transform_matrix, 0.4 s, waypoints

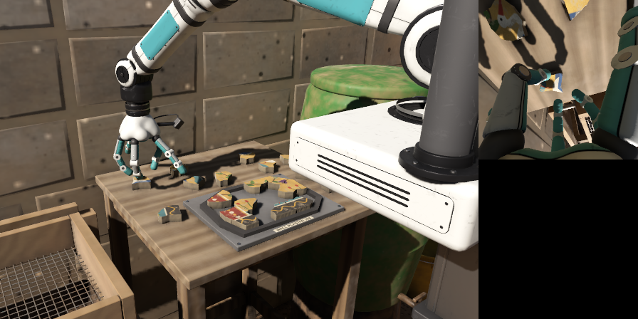R 687 247 55, -1 0 -100, -26 97 0, 52, tips 0 -34 146, 113 -37 129, 20 27 146, -20 27 147, -112 -36 129. Base. Camera -282 618 488, 76 -53 -37, -57 -82 1
matrix: -0.966 -0.259 -0.011 0.687 -0.259 0.966 -0.002 0.247 0.012 0.001 -1.000 0.055; gripper: 0.052; thumb: 0.000 -0.034 0.146; index: 0.113 -0.037 0.129; middle: 0.020 0.027 0.146; ring: -0.020 0.027 0.147; little: -0.112 -0.036 0.129
base: 0.000 0.000 0.000

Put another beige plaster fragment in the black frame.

matrix: -0.968 -0.252 -0.002 0.699 -0.252 0.968 0.000 0.251 0.002 0.001 -1.000 0.050; thumb: 0.000 -0.033 0.146; index: 0.112 -0.037 0.129; little: -0.112 -0.036 0.130
